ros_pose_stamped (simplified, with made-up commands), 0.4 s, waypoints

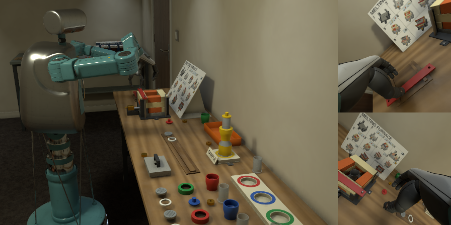R 497 -38 264, -8 7 -99, 100 -3 -8, 49, tips 15 14 124, 21 79 126, 4 79 126. L 506 470 90, 0 0 -100, -100 -1 0, 40, tips 15 -19 124, 21 -74 126, 4 -74 125. Base. Camera 182 -1869 699, 22 92 -32, 97 -23 -1
right_pose: {position: {x: 0.4966, y: -0.0376, z: 0.2639}, orientation: {x: -0.719, y: -0.693, z: 0.002, w: 0.053}}
right_gripper: {position: 0.0493}
right_thumb: {thumb_x: 0.0152, thumb_y: 0.0144, thumb_z: 0.1244}
right_index: {index_x: 0.0208, index_y: 0.0786, index_z: 0.1256}
right_middle: {middle_x: 0.0036, middle_y: 0.0788, middle_z: 0.1259}
left_pose: {position: {x: 0.5058, y: 0.4703, z: 0.0903}, orientation: {x: -0.711, y: 0.703, z: 0.001, w: 0.000}}
left_gripper: {position: 0.0399}
left_thumb: {thumb_x: 0.0155, thumb_y: -0.0192, thumb_z: 0.1242}
left_index: {index_x: 0.0213, index_y: -0.0739, index_z: 0.1255}
left_middle: {middle_x: 0.0042, middle_y: -0.0744, middle_z: 0.1255}
base: {forward: 0.0000, left: 0.0000, turn_left: 0.000}

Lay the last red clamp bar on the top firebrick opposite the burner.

right_pose: {position: {x: 0.4966, y: -0.0376, z: 0.2637}, orientation: {x: -0.719, y: -0.693, z: 0.002, w: 0.053}}
right_gripper: {position: 0.0492}
right_thumb: {thumb_x: 0.0155, thumb_y: 0.0143, thumb_z: 0.1244}
right_index: {index_x: 0.0208, index_y: 0.0785, index_z: 0.1257}
right_middle: {middle_x: 0.0036, middle_y: 0.0789, middle_z: 0.1258}
left_pose: {position: {x: 0.5093, y: 0.4675, z: 0.0256}, orientation: {x: -0.711, y: 0.703, z: 0.001, w: 0.000}}
left_gripper: {position: 0.0400}
left_thumb: {thumb_x: 0.0158, thumb_y: -0.0189, thumb_z: 0.1242}
left_index: {index_x: 0.0213, index_y: -0.0740, index_z: 0.1255}
left_middle: {middle_x: 0.0042, middle_y: -0.0744, middle_z: 0.1254}
base: {forward: 0.0000, left: 0.0002, turn_left: 0.000}
